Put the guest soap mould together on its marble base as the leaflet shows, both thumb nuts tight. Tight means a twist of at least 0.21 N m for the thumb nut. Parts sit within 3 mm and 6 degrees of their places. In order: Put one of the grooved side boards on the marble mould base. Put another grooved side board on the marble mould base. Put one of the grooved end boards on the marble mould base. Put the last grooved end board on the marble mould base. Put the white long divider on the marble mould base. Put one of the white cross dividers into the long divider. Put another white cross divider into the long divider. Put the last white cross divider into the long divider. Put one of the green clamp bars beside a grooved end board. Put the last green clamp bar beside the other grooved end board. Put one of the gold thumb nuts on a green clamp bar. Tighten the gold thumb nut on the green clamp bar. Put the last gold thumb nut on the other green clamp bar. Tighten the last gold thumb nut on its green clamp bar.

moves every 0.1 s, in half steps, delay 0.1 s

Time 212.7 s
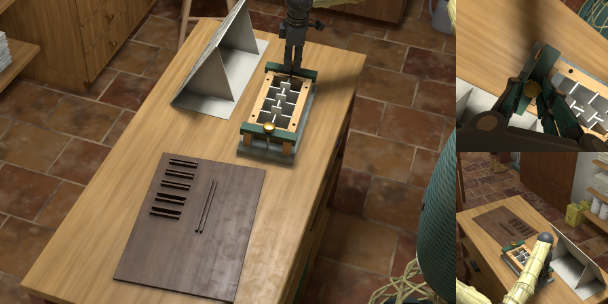C545 R557824666500600499491499400030e674770695

R498500499500570500500
R498500499500590500500
R498498499500600500500e496502500
R498498499500604500500
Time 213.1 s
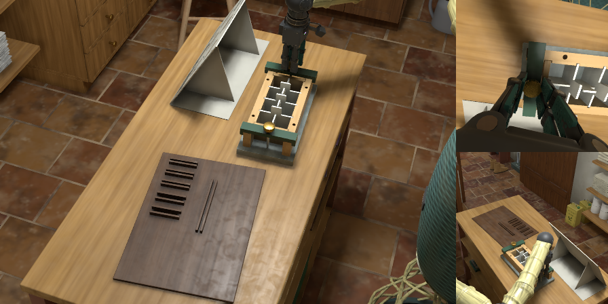C545 R557824666500600500438500421030e674770695

R498498499500606500500
R498498499500604500500
R498498499500604500500
R498498499499604502500
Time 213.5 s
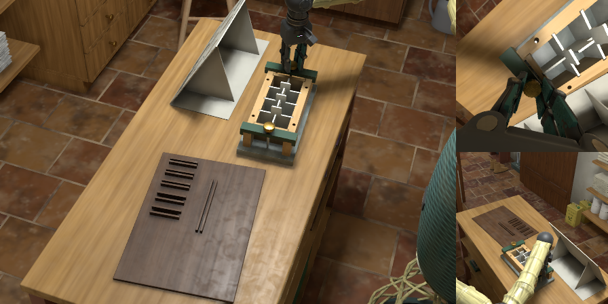C545 R557824666500600500401500487030e674769695

R498498499499604502500
R498498499499606502500e500502500
R498498499499606502500
R498498499499604502500
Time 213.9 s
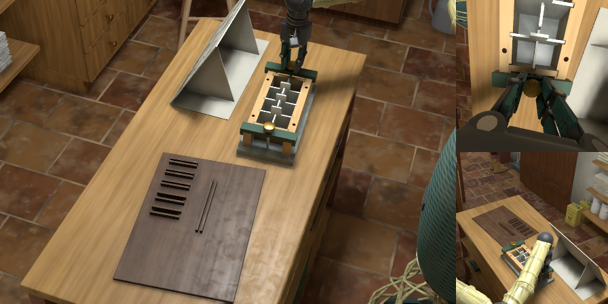C545 R557824666500600500415500553030e674769695

R498498499499604502500
R496498498499606502500
R496498498499606502500e502504501
R498498499499604502500
